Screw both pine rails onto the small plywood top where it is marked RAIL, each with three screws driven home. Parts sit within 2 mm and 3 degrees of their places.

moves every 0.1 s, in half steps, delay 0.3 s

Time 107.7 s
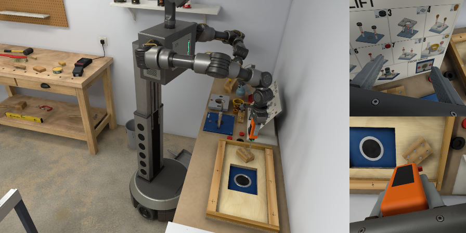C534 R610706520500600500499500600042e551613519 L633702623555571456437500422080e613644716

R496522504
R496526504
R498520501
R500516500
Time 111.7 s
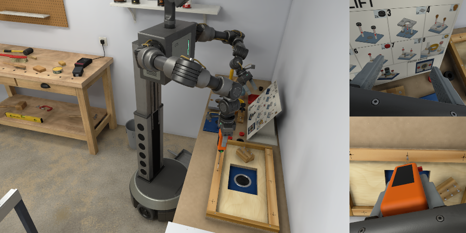C534 R564705495500600500499500600042e514605480 L633702623555571456437500422080e613643716

R500512500
R502526499
R502534499
R501532497
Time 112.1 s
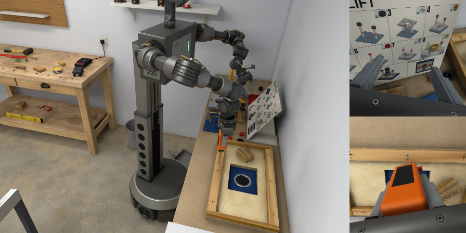C534 R565705495499600500499500600042e514605480 L633702623555571456437500422080e613643716

R499528498
R499522498
R498510501
hold
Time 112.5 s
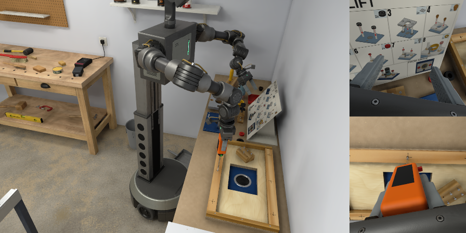C534 R565712495499600500499500600042e515609480 L633702623555571456437500422080e613643716

hold
hold
R500502500
R500512500
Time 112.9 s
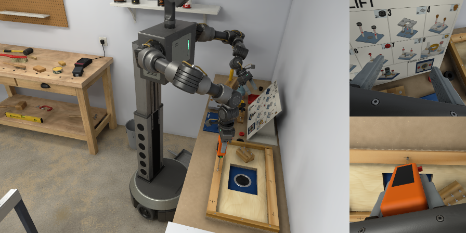C534 R565715495500600500499500600042e516611480 L633702623555571456437500422080e613643716

R498522501
R497526499
R498530496500500500500
R499530494
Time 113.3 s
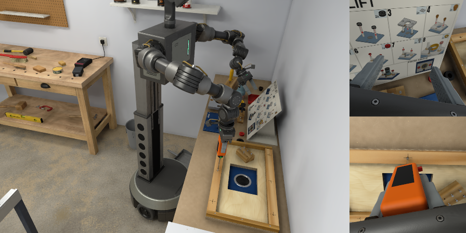C534 R565715495500600500499500600042e516612480 L633702623555571456437500422080e613643716

R497532495
R497534495
hold
hold
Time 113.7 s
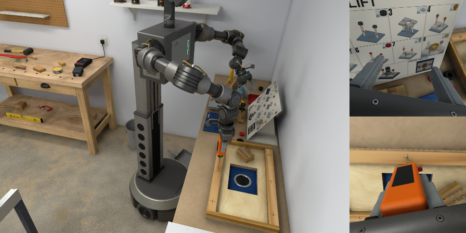C534 R565715495500600500499500600042e516612480 L633702623555571456437500422080e613644716

hold
R499534494
hold
hold
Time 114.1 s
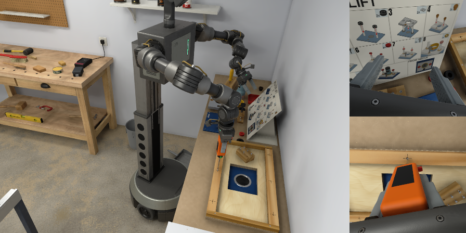C534 R565715496500600500499500600042e516613480 L633702624555571456437500422080e613644716

R498534496
hold
hold
R500532496
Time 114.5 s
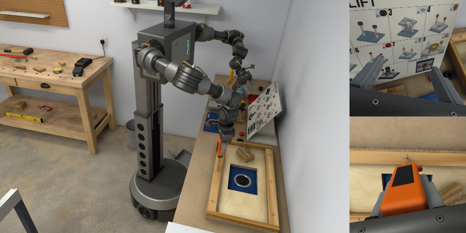C534 R565716495499600500499500600042e516613480 L633702623555571456437500422080e613644716

R500532496
R500534496
hold
hold
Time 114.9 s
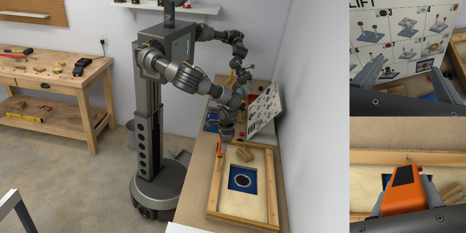C534 R565716496499600500499500600042e517613481 L633702623555571456437500422080e613644716

R498532496
R498534496
hold
hold
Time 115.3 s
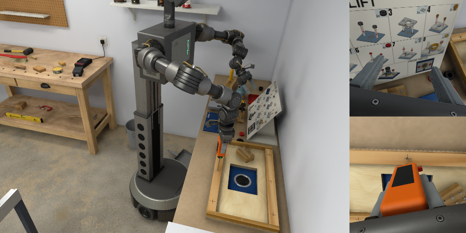C534 R565717496499600500498500600042e517613481 L633702623555571456437500422080e613644716

hold
R500534496
hold
hold
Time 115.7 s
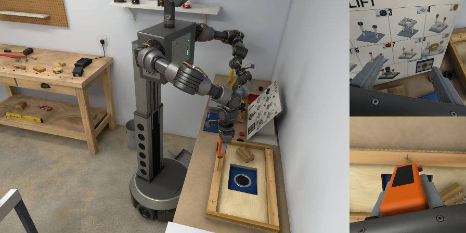C534 R565717496500600499498501600042e517614481 L633702623555571456437500422080e613644716

R498534496
hold
R498534496
hold
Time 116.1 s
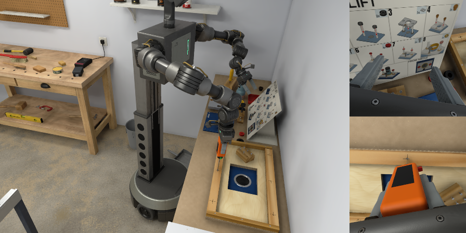C534 R565717496499600499498500600042e517614481 L633702623555571456437500422080e613643716

hold
R498534496
hold
R498534496
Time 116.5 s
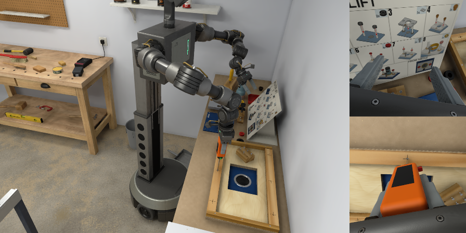C534 R565718496499600499498501600042e517614481 L633702623555571456437500422080e613643716

hold
R498534496
R498534496
R498534496
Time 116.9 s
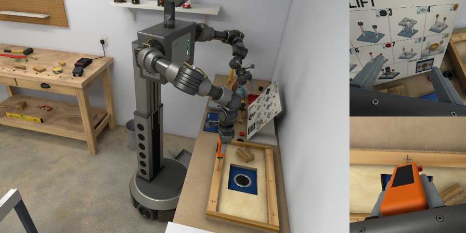C534 R565718496499600499498501600042e517614481 L633702623555571456437500422080e613643716

R498534496
R498534496
R498534496
R498534496
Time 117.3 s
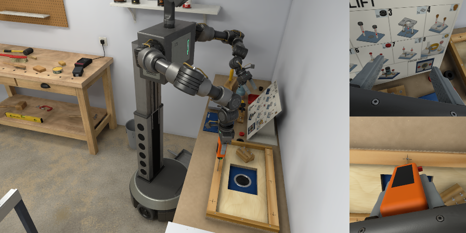C534 R565718496499600499498501600042e517615481 L633702623555571456437500422080e613643716

R498534496
R498534496
R498534496
R498534496
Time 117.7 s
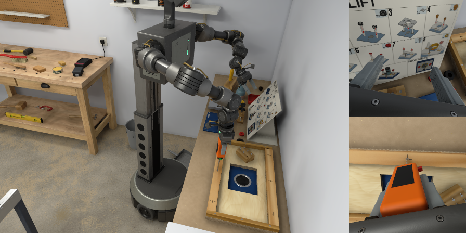C534 R565719496499600499498501600042e518615481 L633702623555571456437500422080e613643716

R498534496
R497534495
hold
hold
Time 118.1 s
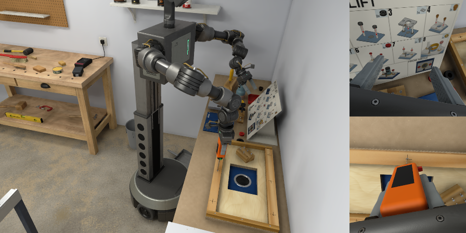C534 R565719496499600499497501600042e518615481 L633702623555571456437500422080e613643716

hold
R499512498
R499490498
R500460500
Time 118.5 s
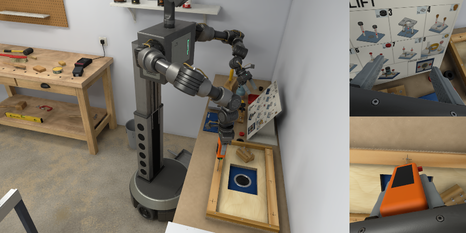C534 R565719496500600499497501600042e518615481 L633702624555571456437500422080e613643716

R505434506
R527416527
R553416547e540448536
R581420562e565450557
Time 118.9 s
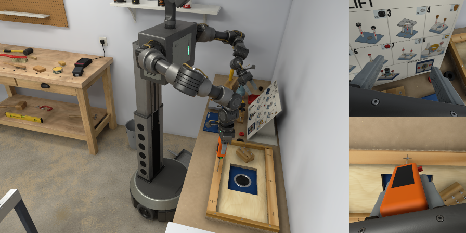C534 R565715495500600500499500600042e516614480 L634702622555571456437500422080e613644716

R598432570e575460570
R606462577e586484582
R607492580e591508591
R599526578499500498500e588532595
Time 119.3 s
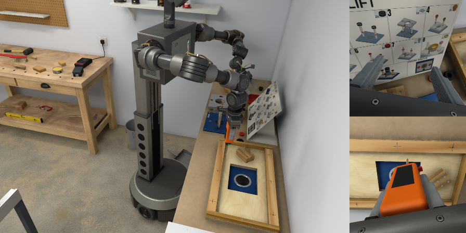C534 R574700503500600500499500600042e522604486 L633701623555571456437500422080e613643715

R590544571e579546595
R573548557e561546581
R553538538
R527520518
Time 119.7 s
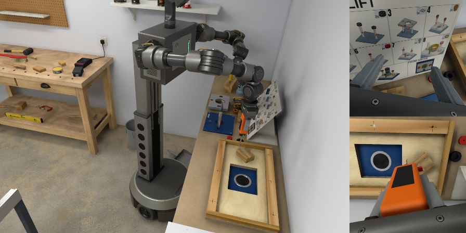C534 R598699520500600500500500600042e540604504 L633702623555571456437500422080e613643715

R507508505
hold
hold
hold
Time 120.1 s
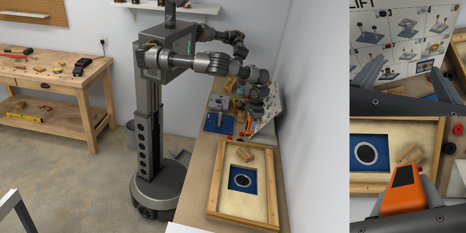C534 R607706528500600500499500600042e550612518 L634702623555571456437500422080e613643715

R498514501
R496528500
R496532500
R497522499
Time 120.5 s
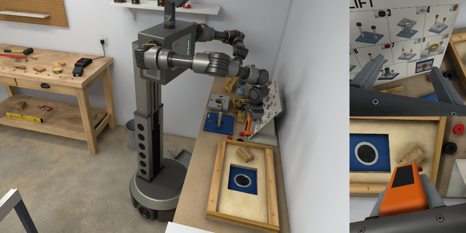C534 R607706527500600500499500600042e550612518 L633702623555571456437500422080e613644715

R499516498
R498514501
R499510503
R499508503
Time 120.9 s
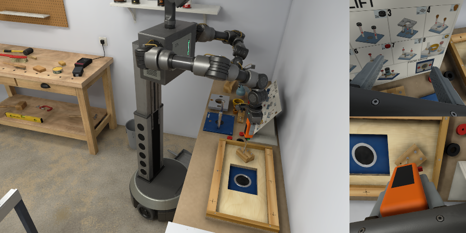C534 R606712527500600500500500600042e550616518 L633702623555571456437500422080e613644715

hold
R499508498
R499506498
hold
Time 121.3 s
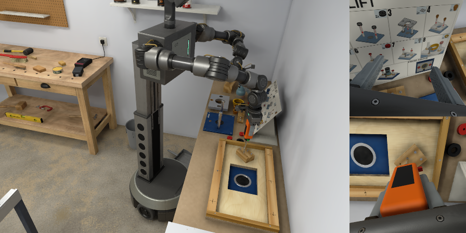C534 R606713527500600500499500600042e550617518 L633702623555571456437500422080e613644715

hold
hold
hold
R500480500
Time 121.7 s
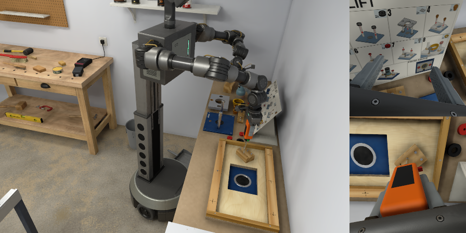C534 R606713527500600500499500600042e550618518 L633702623555571456437500422080e613644715

R499454498
R502426499
R496420496
R481430476e478446473
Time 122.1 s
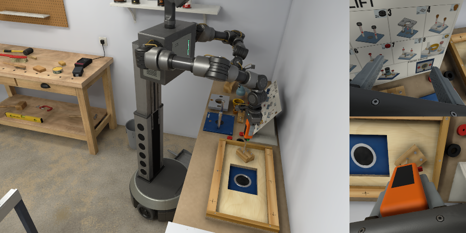C534 R606711527500600500499500600042e550617518 L633702623555571456437500422080e613644715

R462452447500502500500e464454451
R448476419500504500500e452472430
R437496402e442490420
R432508395e437498420
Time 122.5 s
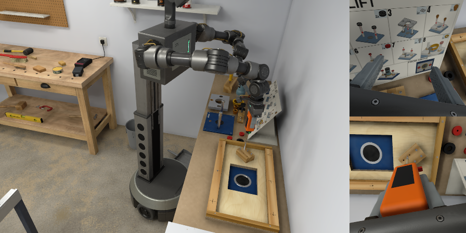C534 R604697524500600499499501600042e548607515 L633702623555571456437500422080e613644715

R432508400502502499500e434494426
R431506403e432494431
R432502404500502500500e434496439
R433502402e435498446
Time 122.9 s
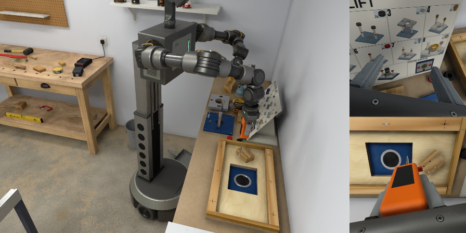C534 R592697505501600500501500600042e537604500 L633702622555571456437500422080e613643716

R434504401e436508449
R433504397e435518450
R433506397500498500500e438514457
R434508399
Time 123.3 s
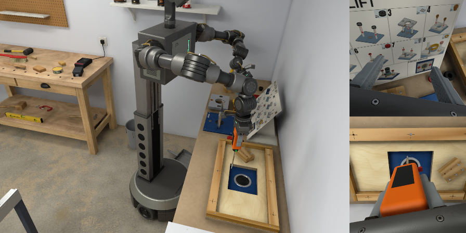C534 R579698486501600500502500600042e523603487 L633702623555571456437500422080e613643716

R434510401e445520467
R436516404498498501500
R438524408498496501500
R449524425
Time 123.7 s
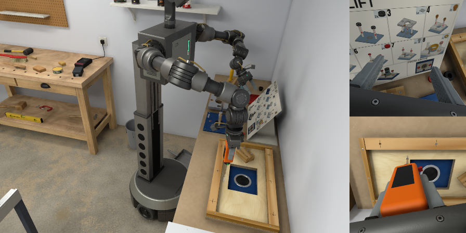C534 R565700465501600501501499600042e511606478 L633702622555571456437500422080e613643716

R461518446e472526485
R479510472e487520493
R491502491
hold
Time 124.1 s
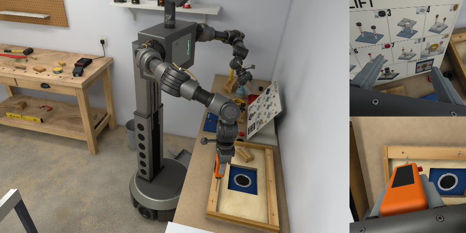C534 R554705448501600500499500600042e503611473 L633702622555571456437500422080e613643716

hold
hold
hold
hold
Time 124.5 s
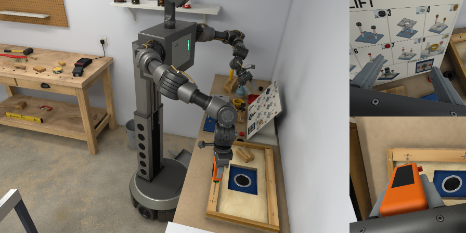C534 R552706445501600500500500600042e501614472 L633702623555571456437500422080e613644715

R499498503
hold
hold
hold
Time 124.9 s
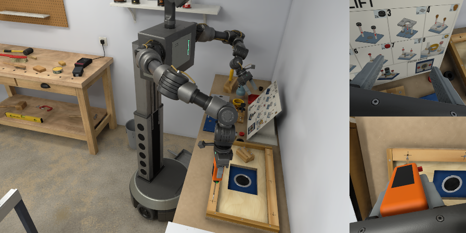C534 R552706445501600500500500600042e501614472 L633702622555571456437500422080e613644715

hold
R500512500
R501524502
R501534502
R500532500
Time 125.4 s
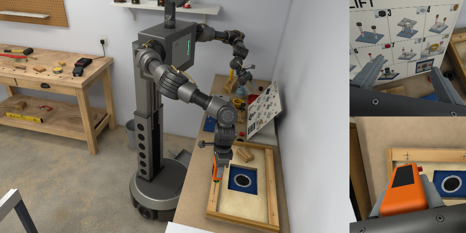C534 R552706446501600500500500600042e501614472 L633702623555571456437500422080e613644715

R498528501
R500520500
R498510501
R498502501
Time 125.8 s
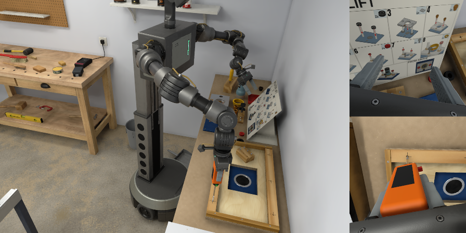C534 R552712446500600500500500600042e502618473 L633702623555571456437500422080e613644715

hold
hold
R500500500
R500510500
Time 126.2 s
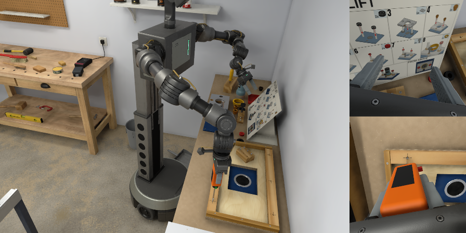C534 R552715446501600500500500600042e502620473 L633702623555571456437500422080e613644715

R500522500
R498528501
R498530501
R498532496502500499500
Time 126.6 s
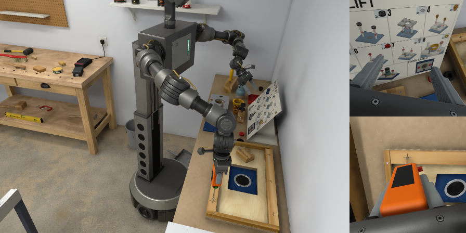C534 R552715446501600500500500600042e503620473 L633702623555571456437500422080e613644715

R497534495
R497536495
R498536496
R498538496
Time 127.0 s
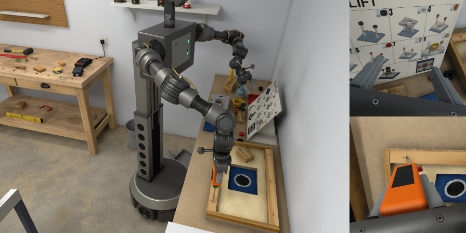C534 R553715446501600499499501600042e503620473 L633702624555571456437500422080e613644716

hold
hold
R498536496
R498538496
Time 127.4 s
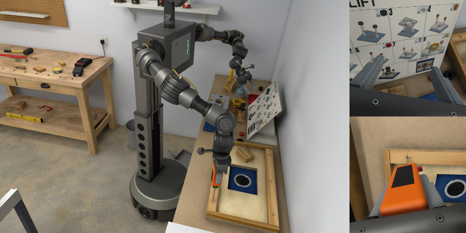C534 R552716446501600499499501600042e503621473 L633702624555571456437500422080e613644715

hold
R501536497
R501536497
R501538497
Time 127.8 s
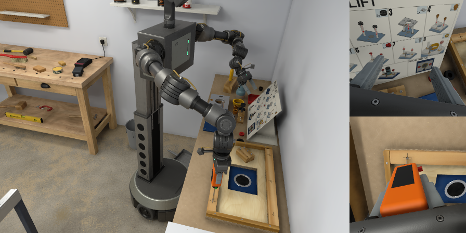C534 R552716446501600499499501600042e503621473 L633702624555571456437500422080e613644715

hold
hold
R501536497
R501538497
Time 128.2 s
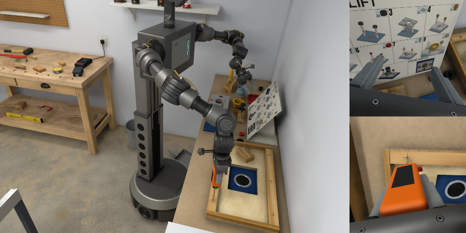C534 R553716446500600499499501600042e504621473 L633702624555571456437500422080e613644715

hold
hold
R501536497
R501538497
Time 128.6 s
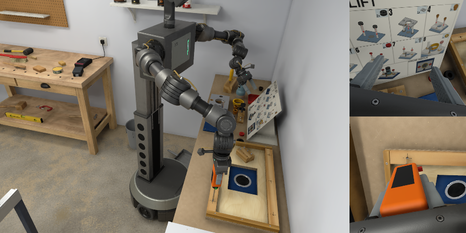C534 R553717446500600499499501600042e504622473 L633702624555571456437500422080e613644715

hold
hold
hold
R501536497
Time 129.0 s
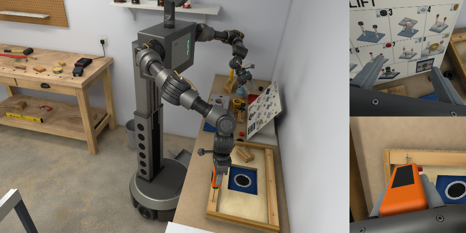C534 R553717446500600498499502600042e504622473 L633702624555571456437500422080e613644715

R501538497
hold
hold
hold
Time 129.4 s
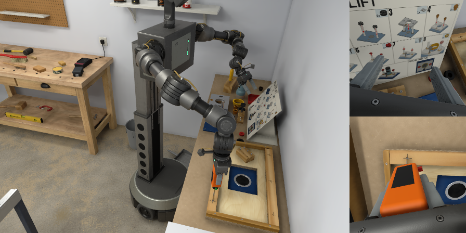C534 R553718446500600498499502600042e504622473 L633702624555571456437500422080e613644715

R500538496
hold
hold
R501538497
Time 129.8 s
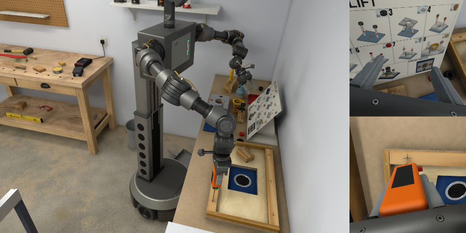C534 R553718446500600498498502600042e505622474 L633702624555571456437500422080e613644715

hold
hold
R499538498
hold
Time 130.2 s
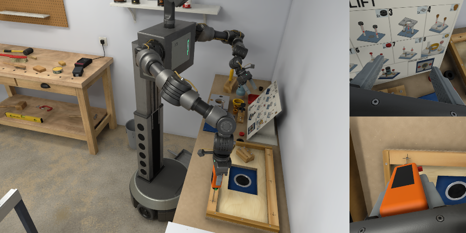C534 R553718446500600499498501600042e505623474 L633702624555571456437500422080e613644715

R498538496
R500538496
hold
R501538497
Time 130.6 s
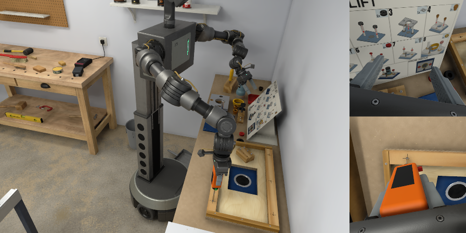C534 R553719446500600498498502600042e505623474 L633702624555571456437500422080e613644715

hold
R499538498
R498538496
R498538496
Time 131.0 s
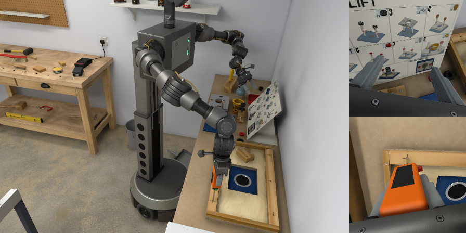C534 R553719446500600499498501600042e505623474 L633702624555571456437500422080e613644715

hold
hold
hold
R499518498
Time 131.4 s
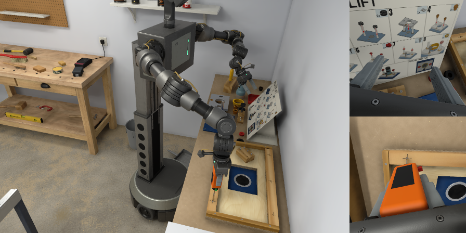C534 R553719446500600498498502600042e505623474 L633702624555571455437500422080e613644715

R500496500
R500470500
R504446507
R516430532501496497500
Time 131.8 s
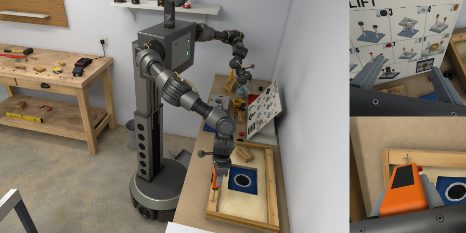C534 R553720446500600498497502600042e505623474 L633702624555571456437500422080e613644715

R531430563500492500500
R549440588500490500500
R558452598500490500500e537464520
R562460605501488502500e544464525
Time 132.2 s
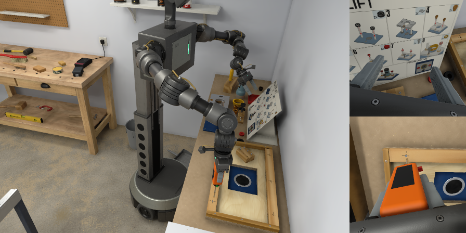C534 R554712448502600500499500600042e502618472 L633702622555571456437500422080e613643715

R563460607500488500500
R560464611500488500500
R561470613500488500500
R564482613500486500500e568484546
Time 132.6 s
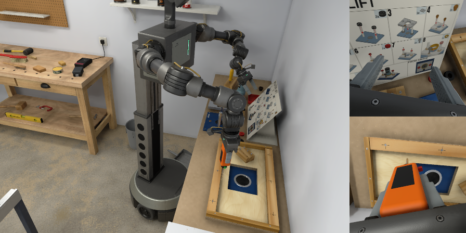C534 R563702464501600500493500600042e507610476 L633702623555571456437500422080e613643715

R566494614500486500500e576480558
R564508613500486500500e576488562
R564516613502488499500e575508565
R562524610502488499500e572520567
